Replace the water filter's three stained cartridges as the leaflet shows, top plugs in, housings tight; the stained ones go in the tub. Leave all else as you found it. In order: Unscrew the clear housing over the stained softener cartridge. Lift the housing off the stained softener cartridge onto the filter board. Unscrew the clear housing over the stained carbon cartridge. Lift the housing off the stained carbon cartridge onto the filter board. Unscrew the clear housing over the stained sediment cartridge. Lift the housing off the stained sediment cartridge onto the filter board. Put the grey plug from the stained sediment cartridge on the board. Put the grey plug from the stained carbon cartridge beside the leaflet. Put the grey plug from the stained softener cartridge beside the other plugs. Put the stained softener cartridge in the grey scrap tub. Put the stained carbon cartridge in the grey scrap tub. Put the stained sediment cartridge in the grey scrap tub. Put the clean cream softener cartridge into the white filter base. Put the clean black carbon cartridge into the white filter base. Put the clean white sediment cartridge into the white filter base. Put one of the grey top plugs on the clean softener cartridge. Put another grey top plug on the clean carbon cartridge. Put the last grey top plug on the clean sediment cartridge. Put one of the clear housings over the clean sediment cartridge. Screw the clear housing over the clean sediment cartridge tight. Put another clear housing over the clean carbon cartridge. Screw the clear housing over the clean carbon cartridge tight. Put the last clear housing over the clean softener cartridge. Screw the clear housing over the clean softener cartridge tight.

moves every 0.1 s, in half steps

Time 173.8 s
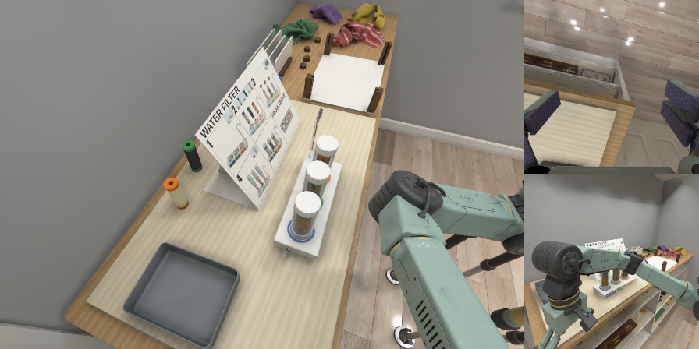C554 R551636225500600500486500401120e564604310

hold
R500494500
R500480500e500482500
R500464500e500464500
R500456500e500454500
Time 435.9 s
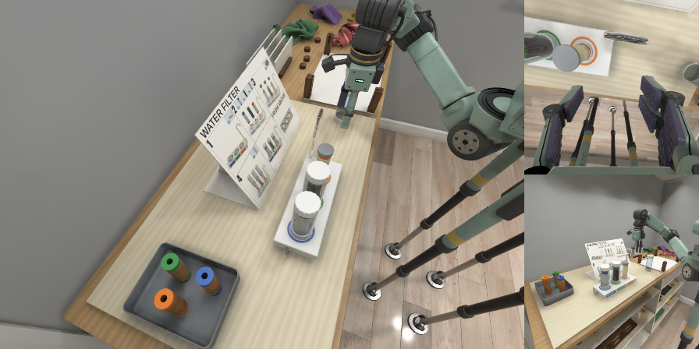C554 R554611384499600500515500599072e606588445

R544514603501412497500e606500547
R541514602502414499500e605500537
R537514604502418499500e598508531
R534516607502418499500e597504521
R533518603502424499500e594500513
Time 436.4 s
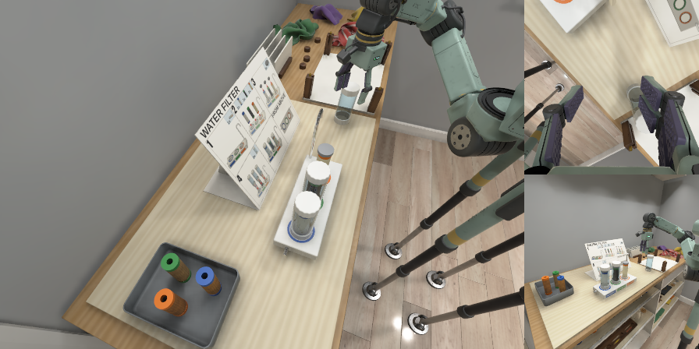C554 R564615412500600500442500582072e633589454

R533518605502428499500e588504509
R533520605502436499500e579510506
R533524599500446500500e576504498
R527522575500462500500e561494493
R518516551502476499500e537500497
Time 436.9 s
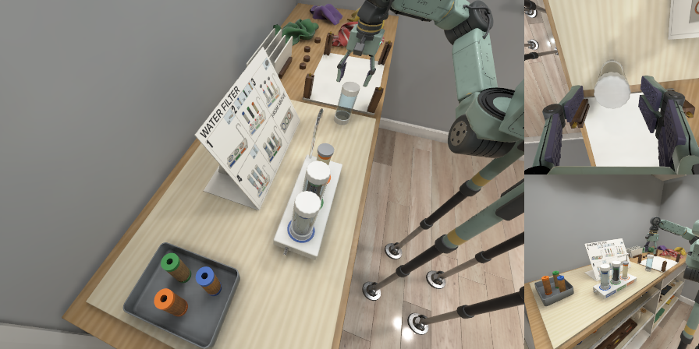C554 R573621436500600499411500546072e654591455

R509508524502488499500
hold
hold
hold
R501518502
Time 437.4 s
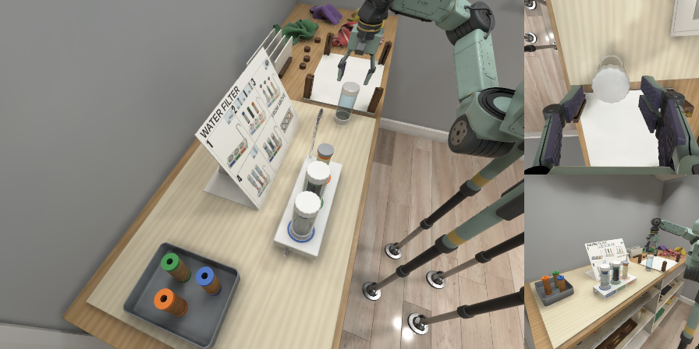C554 R573622438500600500410500543072e656591456

R504538505
R504548505
R501550504
R501554502
R500558500e515510501
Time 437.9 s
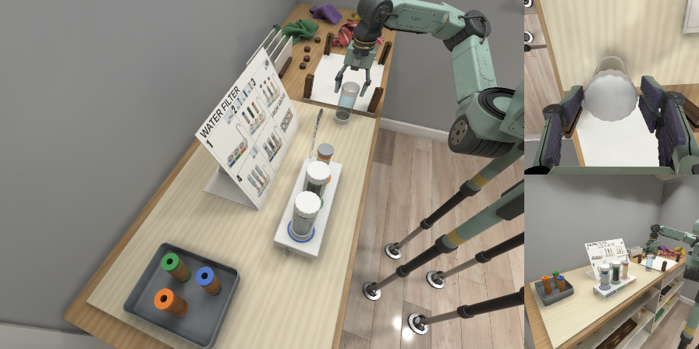C554 R574635439500600500410500543072e658598458

R500552500e519490493
R500536500e513492495
R502520499e504500499
hold
hold
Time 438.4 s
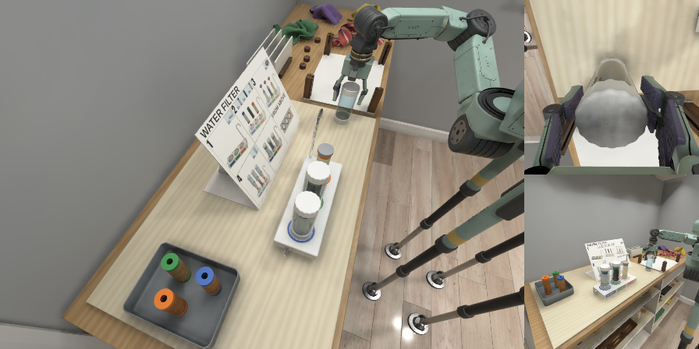C554 R574642439500600500410500543072e661597457

R500498500501500502476
hold
R500500500500500500500
hold
hold
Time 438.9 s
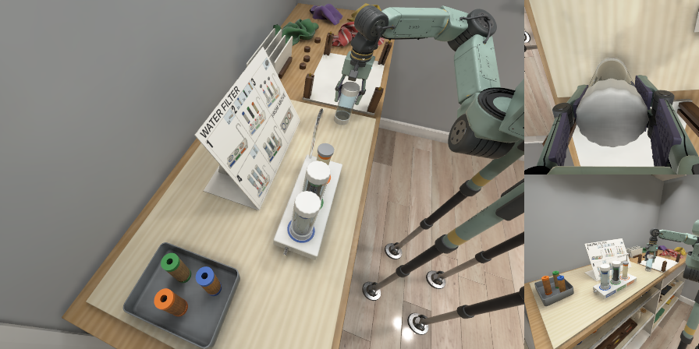C554 R574642439500600500410500543058e661597457

hold
hold
hold
hold
hold
R499480498500498500500
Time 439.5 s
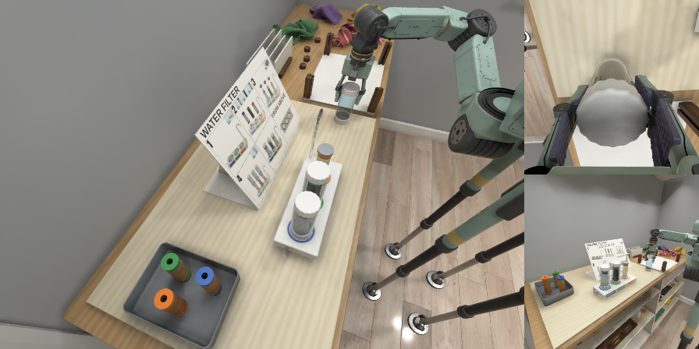C554 R574642439500600500410500543057e661597457

R498458494500494500500
R491438474500478500500
R483430447500460500500
R478434427500444500500
R474438416500432500500
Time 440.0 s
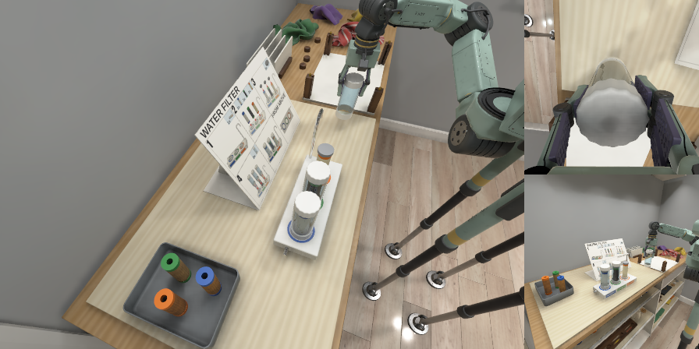C554 R571627429500600500401500517057e653591456

R470444411499422498500
R469446409499416498500
R470448411500414500500
R471448415500412500500
R470448415500412500500e406488474
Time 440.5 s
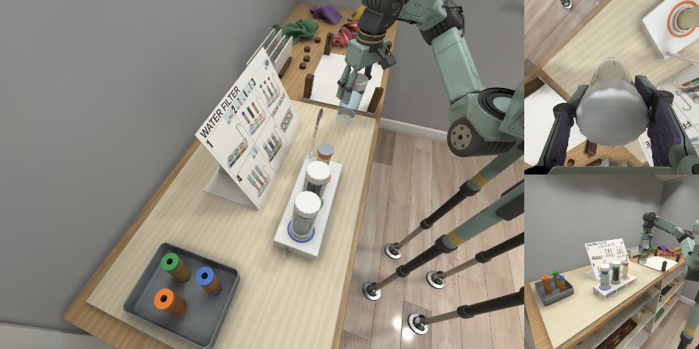C554 R563612405500600500418500443057e629588453

R469448413500410500500e416470462
R469448413500412500500e426460454
R467446414500412500500e422466449
R460452412498416501500e420470442
R454462408498420501500e424470436
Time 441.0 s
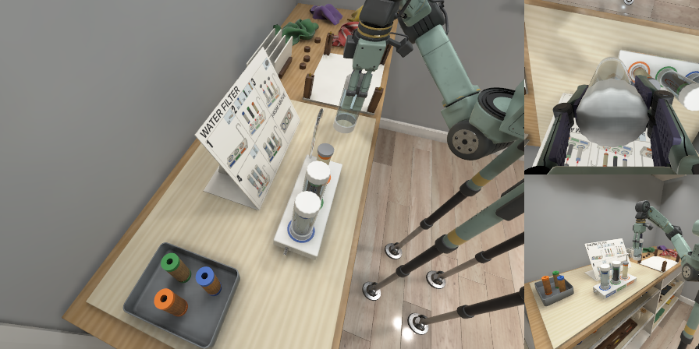C554 R554598382500600500485500401057e607580440

R445482411501430502500e424482436
R441504425501442502500e427500444
R447520447498458501500
R462526471499474503500
R481516490499488503500
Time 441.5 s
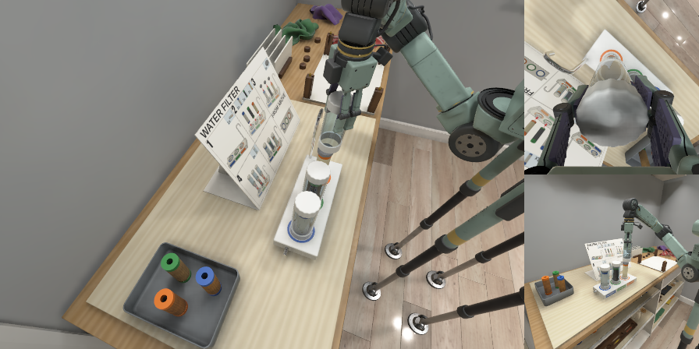C554 R541599365500600500532500405057e590579427

hold
R498500501
hold
hold
hold
R501518502
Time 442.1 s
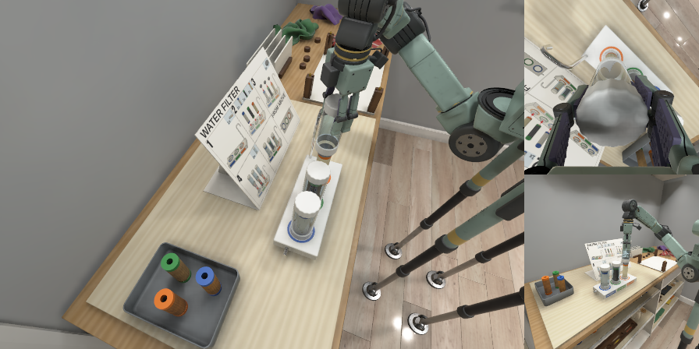C554 R540600364500600500534500406057e590580427

R501536504
R499554503
R498564501
R500568500
R501568502
